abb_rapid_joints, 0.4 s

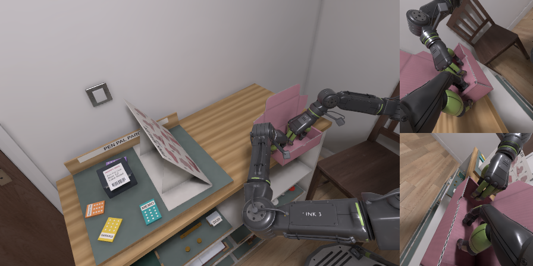R joints 58 26 -60 91 69 -67 -31, 516 -21 19, 17 -3 -98, 17 99 0, 39, tips 15 19 124, 24 72 125, 7 74 126, -10 40 66, -22 39 60. L joints 59 42 -58 96 85 -64 -49, 512 115 40, 26 -2 -97, -3 100 -2, 13, tips 16 -36 123, 23 -65 125, 7 -64 125, -10 -42 58, -22 -41 53. Torso joints 384. Base. Camera 29 669 785, 68 -32 -66, -51 -85 -12
T_ROB_R: MoveAbsJ [57.8,25.7,-59.5,90.9,69.5,-66.7,-30.7], vmax, fine, tool0;
T_ROB_R: g_MoveTo 38.8;
T_ROB_R: Set_thumb [15.2,19.5,124.3];
T_ROB_R: Set_index [23.6,72.3,124.6];
T_ROB_R: Set_middle [6.6,74.2,125.5];
T_ROB_R: Set_ring [-9.9,40.0,66.5];
T_ROB_R: Set_little [-21.6,38.9,59.9];
T_ROB_L: MoveAbsJ [58.5,41.8,-58.5,96.4,84.9,-63.8,-49.3], vmax, fine, tool0;
T_ROB_L: g_MoveTo 13.3;
T_ROB_L: Set_thumb [16.1,-36.2,123.0];
T_ROB_L: Set_index [23.2,-64.7,124.9];
T_ROB_L: Set_middle [7.4,-64.4,125.3];
T_ROB_L: Set_ring [-10.0,-42.2,58.3];
T_ROB_L: Set_little [-21.6,-40.8,53.0];
Set_torso [384.1];
Set_base [0.0,0.0,0.0];

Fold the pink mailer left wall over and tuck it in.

T_ROB_R: MoveAbsJ [57.6,25.6,-60.2,90.4,68.8,-66.9,-30.8], vmax, fine, tool0;
T_ROB_R: g_MoveTo 41.3;
T_ROB_R: Set_thumb [15.3,19.6,123.9];
T_ROB_R: Set_index [24.5,77.7,126.7];
T_ROB_R: Set_middle [6.6,74.4,125.6];
T_ROB_R: Set_ring [-9.8,40.1,66.8];
T_ROB_R: Set_little [-21.4,39.0,60.1];
T_ROB_L: MoveAbsJ [59.1,41.8,-58.2,96.5,85.1,-64.2,-49.0], vmax, fine, tool0;
T_ROB_L: g_MoveTo 0.4;
T_ROB_L: Set_thumb [19.2,-68.8,107.1];
T_ROB_L: Set_index [21.2,-49.7,119.9];
T_ROB_L: Set_middle [5.4,-45.8,117.0];
T_ROB_L: Set_ring [-10.0,-42.5,57.5];
T_ROB_L: Set_little [-21.5,-41.8,52.0];
Set_base [0.0,0.1,0.0];
